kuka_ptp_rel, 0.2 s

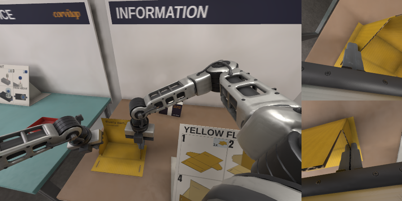R joints 92 47 -112 115 -97 70 110, 381 -180 73, -1 1 -100, -65 -76 0, 1. L joints 82 16 -102 86 -109 59 -124, 498 -16 62, 26 -22 -94, -37 -92 11, 0. Torso joints 475. Base. Camera 113 -49 517, 69 -46 -56, -56 -83 0

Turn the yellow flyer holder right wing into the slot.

R: PTP_REL {A1 0.00, A2 0.00, A3 -0.08, A4 0.16, A5 -0.36, A6 -0.02, A7 -0.05}
R: GRIP(0.0)
L: PTP_REL {A1 -0.06, A2 0.16, A3 -0.03, A4 0.00, A5 -0.01, A6 -0.10, A7 -0.14}
